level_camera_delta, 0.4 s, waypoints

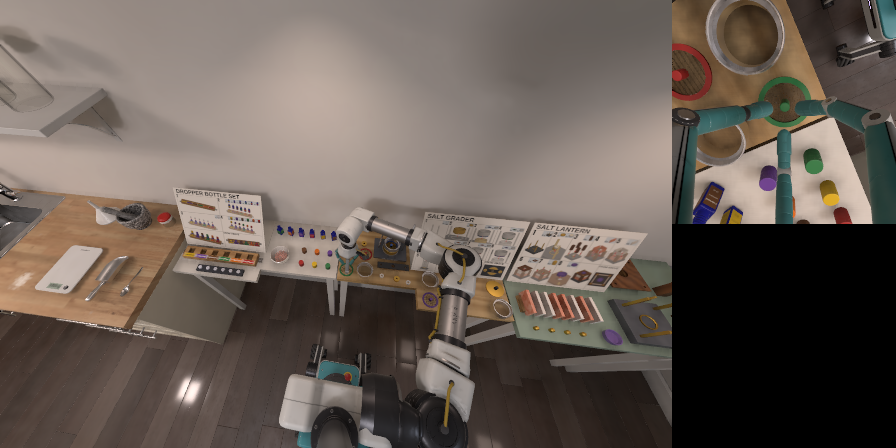R 48 962 433, 1 100 0, -89 1 -45, 26, tips 0 -20 199, 17 10 200, -17 10 199. Base. Camera 1877, 0 82 57, 100 0 0

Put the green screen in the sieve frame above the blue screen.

R500514499500500500501t500500500i500500500m500500500 B500500500
